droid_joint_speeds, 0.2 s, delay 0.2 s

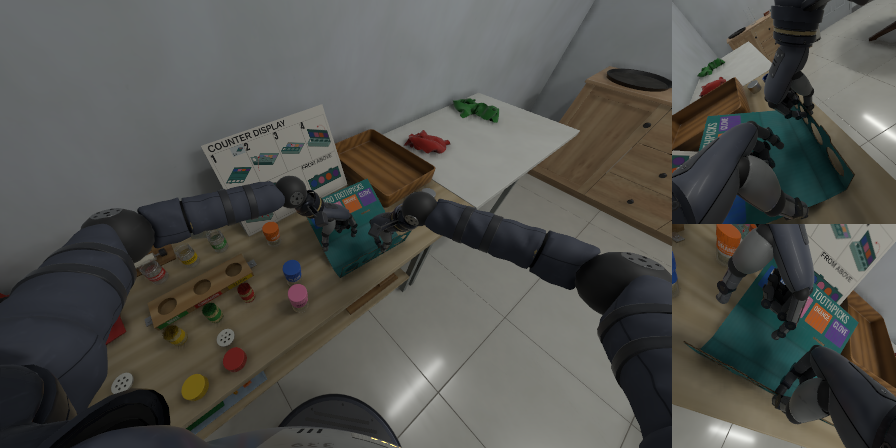R joints 67 28 -88 86 58 -56 26, 565 -55 64, -14 -10 -99, 78 60 -17, 0, tips 16 36 124, 18 46 120, 6 45 63, -10 43 56, -22 42 51. L joints 64 35 -82 86 81 -45 1, 555 61 85, -16 -12 -98, -65 76 1, 55, tips 15 3 125, 15 -90 125, 6 -43 74, -10 -40 66, -22 -39 59. Torso joints 749. Base. Camera 126 11 657, 64 10 -76, 15 -99 0

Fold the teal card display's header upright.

[0.00, 0.00, 0.00, 0.00, 0.00, 0.00, 0.00, 1.00, 0.000, 0.000, 0.000, 0.000, 0.000, 0.000, 0.000, 0.000, 0.000, 0.000, 0.000, 0.000, 0.000, 0.000, 0.000, 0.06, 0.11, 0.07, 0.14, -0.29, -0.15, 0.92, 0.70, 0.000, -0.039, 0.000, 0.000, 0.018, 0.000, 0.000, 0.000, 0.000, 0.000, 0.000, 0.000, 0.000, 0.000, 0.000, 0.000, 0.000, 0.000, 0.00]
